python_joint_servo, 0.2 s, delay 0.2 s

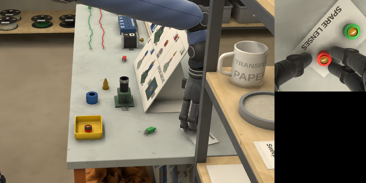R joints 95 43 -123 53 -69 19 -124, 909 -645 27, -2 -2 -100, -69 -72 2, 27, tips 0 -25 176, 15 24 178, -15 25 179. Torso joints 780. Camera 348 -1838 849, 26 84 -48, 96 -28 2
arm.servo_j([1.660, 0.758, -2.149, 0.921, -1.200, 0.340, -2.170])
arm.gripper.move(0.027)
arm.move_thumb(0.000, -0.025, 0.176)
arm.move_index(0.015, 0.024, 0.178)
arm.move_middle(-0.015, 0.025, 0.179)
torso.move(0.780)

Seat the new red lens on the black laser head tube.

arm.servo_j([1.663, 0.759, -2.151, 0.924, -1.205, 0.339, -2.169])
arm.gripper.move(0.028)
arm.move_thumb(0.000, -0.026, 0.177)
arm.move_middle(-0.015, 0.024, 0.179)
